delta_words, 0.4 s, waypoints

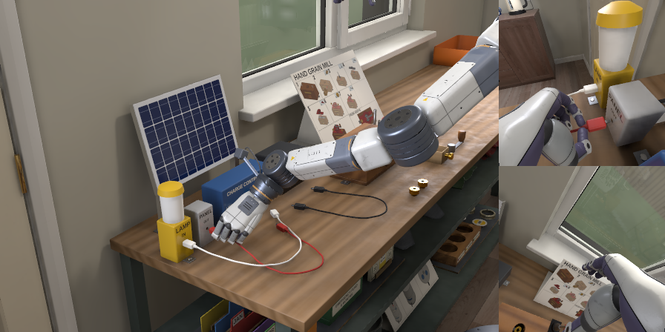R 289 240 1732, 0 100 0, -73 0 68, 96, tips 15 -12 123, 21 106 124, 4 106 125, -13 107 122, -28 104 102. L -95 715 1239, -43 86 27, 52 0 85, 0, tips 18 -36 106, 20 -53 108, 7 -45 65, -10 -42 58, -21 -41 53. Base. Camera 751, -2 39 92, 100 4 0

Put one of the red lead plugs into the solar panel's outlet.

R right 0t500500500 L left 4 up 1 away 3 tipnear 1 open 1t500497498i500503498m500500500r500500500l500499499 B500500500
